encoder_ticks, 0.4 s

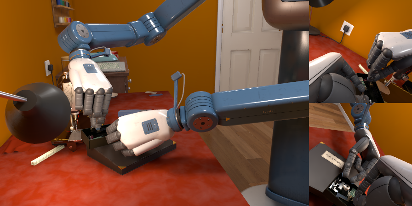R joints 20 51 -20 86 83 -73 -73, 679 -460 105, 10 -7 -99, 25 97 -4, 0, tips 21 58 176, 23 75 178, 9 64 89, -14 60 80, -31 59 72. L joints 34 -2 -66 64 57 -15 45, 651 -400 82, -23 -87 -44, -97 25 1, 0, tips 21 -51 177, 22 -82 178, 9 -62 105, -14 -57 94, -30 -55 85. Torso joints 495. Camera 1200 183 402, -75 -60 -28, -61 79 -2
2280,2623,1819,3023,2997,1214,1220,0,21,58,176,23,75,178,9,64,89,-14,60,80,-31,59,72,2435,2023,1298,2775,2700,1876,2559,0,21,-51,177,22,-82,178,9,-62,105,-14,-57,94,-30,-55,85,495

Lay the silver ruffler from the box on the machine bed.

2291,2632,1823,3044,3002,1197,1244,0,22,66,174,25,67,175,9,63,89,-15,60,80,-31,59,72,2435,2022,1297,2772,2699,1877,2558,1,19,-50,177,22,-83,178,9,-62,105,-14,-57,93,-30,-56,84,495
